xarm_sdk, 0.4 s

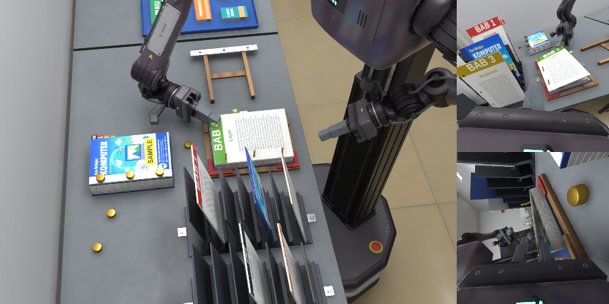R 329 -202 70, -38 92 -13, -10 -18 -98, 22. L 183 55 173, 75 -43 -51, -63 -69 -36, 0. Base. Camera 852 582 1252, -34 -47 -82, -81 58 0
right.set_servo_cartesian([328.7, -201.6, 70.1, -97.6, 9.4, 21.0])
right.set_gripper_position(168)
left.set_servo_cartesian([183.2, 54.8, 172.6, -144.9, -51.8, -71.7])
left.set_gripper_position(0)
base.move(0.0, 0.0, 0.0)

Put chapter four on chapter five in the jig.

right.set_servo_cartesian([349.2, -249.4, 82.3, -98.4, 8.9, 20.9])
right.set_gripper_position(167)
left.set_servo_cartesian([183.1, 54.9, 172.6, -144.9, -51.8, -71.7])
base.move(-0.1, 0.1, 0.0)
